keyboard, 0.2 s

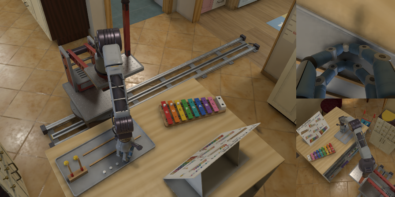R -84 1184 674, 0 100 0, -44 0 -90, 7, tips 18 -11 146, 18 13 146, -18 4 146, -18 -6 146. Base. Camera 1204, 2 75 66, 100 -2 0

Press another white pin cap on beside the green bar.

> d4 r25 w5 q2 x7
